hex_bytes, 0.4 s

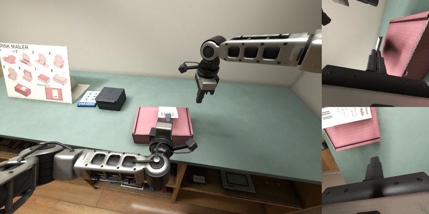R 159 349 411, 0 100 3, 2 -3 100, 0. L 26 364 324, 17 17 97, -1 99 -17, 0. Base. Head 0 44. Camera 1297, 0 69 72, 100 0 0

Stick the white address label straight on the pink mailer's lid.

A717E6825800800800FFF7FB8DA818800800800FFE800800800800800
